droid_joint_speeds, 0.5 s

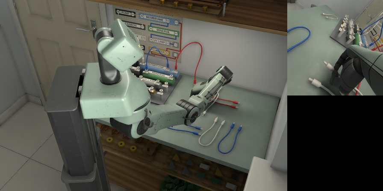R joints -47 51 48 34 -103 -92, 443 547 34, 5 -3 -100, -83 56 -6, 0, tips 23 46 129, 25 64 130, 8 54 76, -13 52 68. Torso joints 582. Base. Camera 136 -785 1249, -1 76 -65, 100 -3 -4

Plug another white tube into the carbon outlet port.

[-0.02, -0.21, 0.77, -0.07, -0.18, 0.38, 0.99, 0.002, 0.018, -0.012, 0.003, -0.016, -0.012, 0.000, 0.000, 0.000, 0.000, 0.000, 0.000, 0.000, 0.000, 0.000, 0.000]
